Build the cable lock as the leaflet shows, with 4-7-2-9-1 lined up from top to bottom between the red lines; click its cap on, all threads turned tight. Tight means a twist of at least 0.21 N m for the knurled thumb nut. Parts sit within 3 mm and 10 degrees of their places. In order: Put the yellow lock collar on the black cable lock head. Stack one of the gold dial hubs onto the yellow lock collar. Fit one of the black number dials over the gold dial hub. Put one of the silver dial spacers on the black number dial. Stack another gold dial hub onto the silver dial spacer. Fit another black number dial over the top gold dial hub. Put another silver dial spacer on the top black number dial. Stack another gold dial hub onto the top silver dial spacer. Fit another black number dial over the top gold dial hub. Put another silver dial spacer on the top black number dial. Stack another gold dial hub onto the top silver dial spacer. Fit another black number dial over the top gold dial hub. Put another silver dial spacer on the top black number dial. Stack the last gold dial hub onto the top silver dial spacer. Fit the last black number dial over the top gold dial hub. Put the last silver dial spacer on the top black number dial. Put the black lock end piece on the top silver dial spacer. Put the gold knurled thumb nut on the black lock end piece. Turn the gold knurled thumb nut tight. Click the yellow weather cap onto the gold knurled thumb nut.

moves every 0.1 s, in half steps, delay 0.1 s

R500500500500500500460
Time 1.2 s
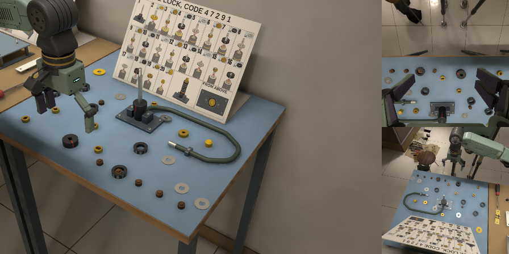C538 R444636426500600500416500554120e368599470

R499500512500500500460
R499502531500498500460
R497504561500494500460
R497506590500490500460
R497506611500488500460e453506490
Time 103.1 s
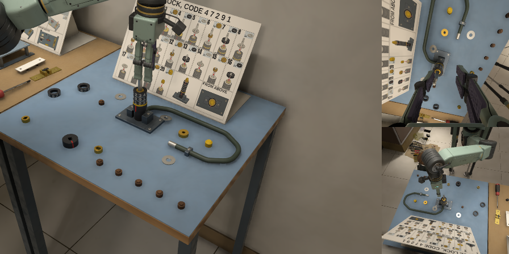C538 R487626465495600503458500409048e406593445

R529548450506586509500
R531550451509586508500
R531550451512586508500
R532552449513586506500
R532554449512586503500
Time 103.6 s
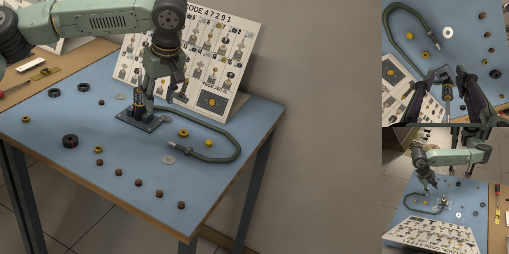C538 R495640451495598518405500469048e410598446

R532556449511580502500
R534560446512578501500
R530554452511564498500
R520546467507546497500
R512538482503528499500
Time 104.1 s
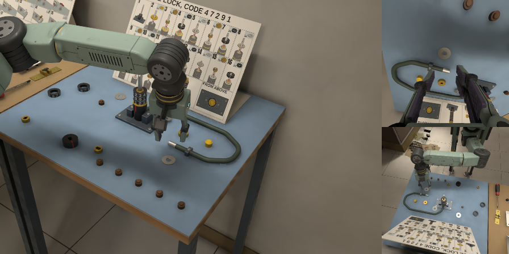C538 R503655438509596527405500532048e411604449

R507532490
R503518495
hold
R500502500
hold
hold
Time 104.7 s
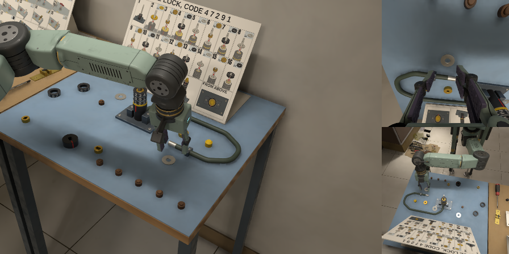C538 R504660437510596527407500537048e412607449

hold
R500506500501502498460
R500514500501502498460
R498518499500500500460
R498516499
R500514500
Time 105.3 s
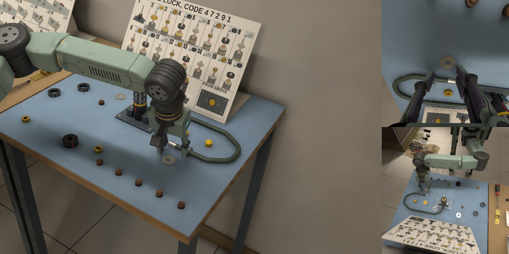C538 R504663437511596527407500537048e412608450

R500514500500502500500
R500516500500502500460
R500514500500500500462
R501514498
hold
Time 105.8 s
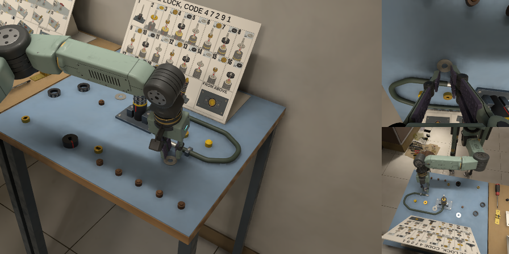C538 R503665437511595528407499538013e412609450

R499512487
R492510473
R483508454
R475508440
R473508433
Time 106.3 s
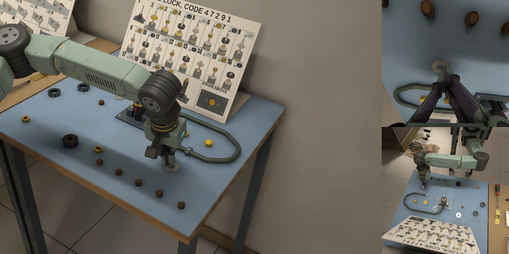C538 R500665428512595528407500538000e412608450

R472510428497502501500
R472510430499512502500
R473510436499524502500
R470510437499530502500
R465510438499532502500
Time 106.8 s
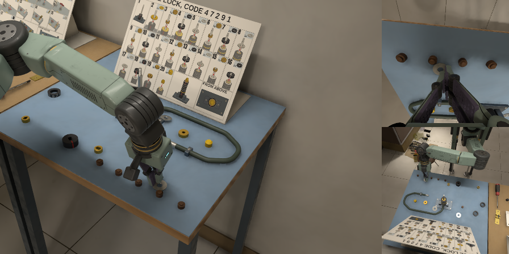C538 R493666411516595526414500551000e411606449

R465506445499522502500
R468504454497512501500
R476504467
R484502477
R492500487499500502500
